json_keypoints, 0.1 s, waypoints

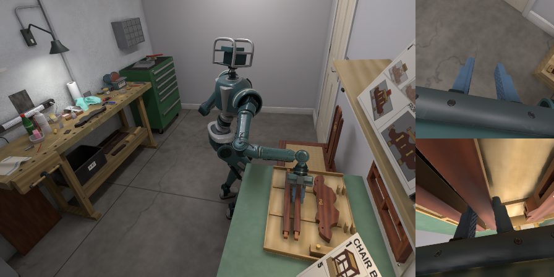R 96 -770 841, -32 -53 -79, 86 -51 0, 26. L 225 488 775, 66 10 -75, 0 -99 -14, 33. Base. Camera -388 -1439 1713, 12 83 -54, 97 -20 -10
{"right": {"points": [134.3, -706.3, 935.8, 76.7, -757.8, 841.2, 115.9, -781.3, 841.2]}, "left": {"points": [145.8, 475.1, 864.5, 224.6, 461.3, 771.2, 224.6, 514.0, 778.5]}, "base": [0.0, 0.0, 0.000]}

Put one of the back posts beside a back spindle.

{"right": {"points": [138.6, -702.1, 990.4, 102.0, -759.9, 891.3, 120.1, -770.5, 893.0]}, "left": {"points": [146.5, 477.1, 864.3, 225.1, 462.5, 771.0, 225.4, 515.2, 778.1]}}
